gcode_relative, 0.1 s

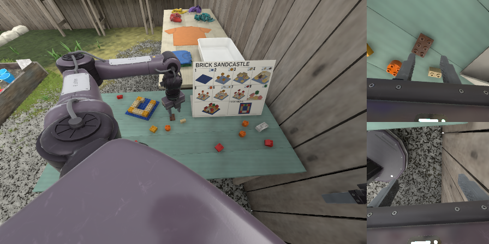R 403 -280 223, 0 0 -100, 70 -71 0, 110. L 419 364 55, 0 1 -100, 95 -30 0, 45. Base. Head 39 55. Camera 110 46 597, 44 36 -82, 63 -78 0

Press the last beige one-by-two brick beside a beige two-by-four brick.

T1 G91 G1 X0.2 Y-0.5 Z-0.2
T2 G91 G1 X1.8 Y-15.9 Z-3.8 A-0.1 B-0.2 C-2.2 S45.3
